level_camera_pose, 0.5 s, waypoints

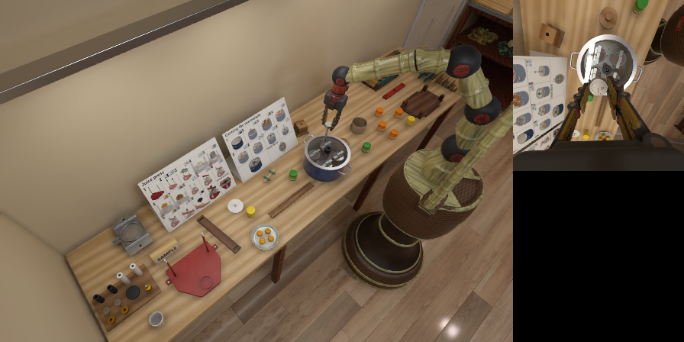R 355 1118 1070, 0 100 0, 81 1 -59, 36. Base. Camera 1435, 0 82 57, 100 0 0
R589780518500600500581501441036 B500500500

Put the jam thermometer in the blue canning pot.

R589784517500600500581500441000
